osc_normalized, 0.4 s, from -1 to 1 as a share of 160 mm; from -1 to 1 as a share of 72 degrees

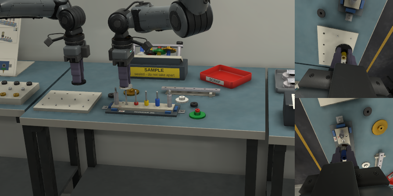R 355 42 102, 0 0 -100, 100 0 0, 18. L 355 207 109, 0 0 -100, -100 0 0, 18. Base. Camera -1122 -388 693, 89 22 -39, 22 -98 -4

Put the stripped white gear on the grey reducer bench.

[0.199, -0.164, -0.012, 0.000, 0.000, 0.000, 1.00, 0.000, 0.000, 0.000, 0.000, 0.000, 0.000, 1.00, 0.000, 0.000, 0.000]
